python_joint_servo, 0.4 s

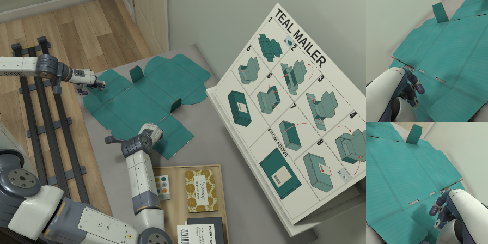R joints 40 50 -70 116 29 -48 38, 489 -119 36, 10 6 -99, 82 56 12, 28, tips 13 17 107, 16 76 108, 6 44 75, -10 40 67, -21 39 60. L joints 8 55 -33 120 34 -48 22, 467 221 35, 11 -5 -99, -89 44 -12, 27, tips 13 -17 106, 16 -76 107, 6 -44 74, -10 -40 66, -21 -39 60. Torso joints 747. Base. Camera 170 -659 1096, 37 41 -83, 74 -67 0
right.servo_j([0.705, 0.869, -1.218, 2.016, 0.500, -0.846, 0.663])
right.gripper.move(0.028)
right.move_thumb(0.013, 0.017, 0.107)
right.move_index(0.016, 0.076, 0.108)
right.move_middle(0.006, 0.044, 0.075)
right.move_ring(-0.010, 0.040, 0.067)
right.move_little(-0.021, 0.039, 0.060)
left.servo_j([0.143, 0.958, -0.579, 2.092, 0.586, -0.844, 0.389])
left.gripper.move(0.027)
left.move_thumb(0.013, -0.017, 0.106)
left.move_index(0.016, -0.076, 0.107)
left.move_middle(0.006, -0.044, 0.074)
left.move_ring(-0.010, -0.040, 0.066)
left.move_little(-0.021, -0.039, 0.060)
torso.move(0.747)
base.move(0.000, 0.000, 0.000)

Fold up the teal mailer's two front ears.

right.servo_j([0.768, 0.742, -1.227, 2.060, 0.476, -1.015, 0.737])
right.gripper.move(0.025)
right.move_thumb(0.023, 0.019, 0.105)
left.servo_j([0.245, 0.824, -0.620, 2.164, 0.513, -1.050, 0.451])
left.gripper.move(0.026)
left.move_thumb(0.023, -0.019, 0.105)
left.move_ring(-0.010, -0.040, 0.067)
